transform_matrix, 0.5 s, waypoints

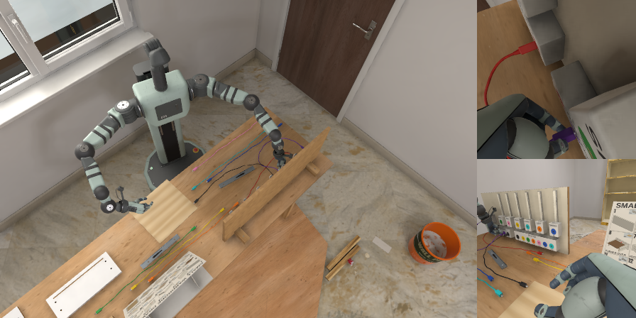R 511 -285 201, -38 69 -62, 87 49 1, 15, tips 13 20 104, 13 59 105, 5 37 62, -8 34 55. L 609 471 54, 63 -40 -66, 31 -65 69, 0, tips 6 -33 102, 13 -50 106, 5 -38 53, -9 -36 47. Base. Camera 1280 -248 1892, -41 25 -88, 45 89 5
right matrix: -0.309 0.872 -0.380 0.511 0.536 0.490 0.687 -0.285 0.786 0.009 -0.619 0.201; gripper: 0.015; thumb: 0.013 0.020 0.104; index: 0.013 0.059 0.105; middle: 0.005 0.037 0.062; ring: -0.008 0.034 0.055
left matrix: 0.708 0.314 0.633 0.609 0.648 -0.647 -0.403 0.471 0.283 0.695 -0.661 0.054; gripper: 0.000; thumb: 0.006 -0.033 0.102; index: 0.013 -0.050 0.106; middle: 0.005 -0.038 0.053; ring: -0.009 -0.036 0.047
base: 0.000 0.000 0.000

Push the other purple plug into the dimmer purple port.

right matrix: -0.307 0.872 -0.381 0.512 0.536 0.489 0.688 -0.285 0.787 0.007 -0.617 0.200; thumb: 0.012 0.020 0.104; index: 0.013 0.058 0.105; middle: 0.005 0.036 0.062
left matrix: 0.706 0.299 0.643 0.611 0.644 -0.648 -0.406 0.470 0.295 0.701 -0.650 0.054; thumb: 0.014 -0.051 0.095; index: 0.018 -0.024 0.094; ring: -0.008 -0.036 0.048
